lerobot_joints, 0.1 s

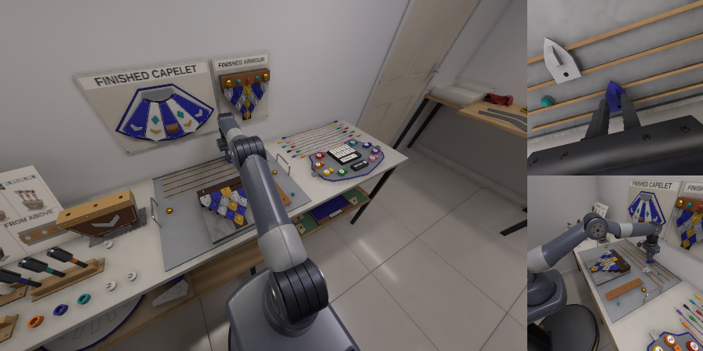R joints 7 73 23 1 77 -7, 757 -84 58, 14 1 -99, 1 100 1, 21. Torso joints 468. Base. Camera 13 115 675, 61 -33 -72, -48 -88 0
{"j1.pos": 7.4, "j2.pos": 72.6, "j3.pos": 22.8, "j4.pos": 1.5, "j5.pos": 76.8, "j6.pos": -7.2, "grip.pos": 19, "t1.pos": 468.1, "forward.pos": 0.0, "left.pos": 0.0, "turn_left.pos": 0.0}

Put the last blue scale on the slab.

{"j1.pos": 7.3, "j2.pos": 72.9, "j3.pos": 23.4, "j4.pos": 1.5, "j5.pos": 75.9, "j6.pos": -7.2, "grip.pos": 19, "t1.pos": 468.1, "forward.pos": -0.1, "left.pos": -0.1, "turn_left.pos": 0.0}
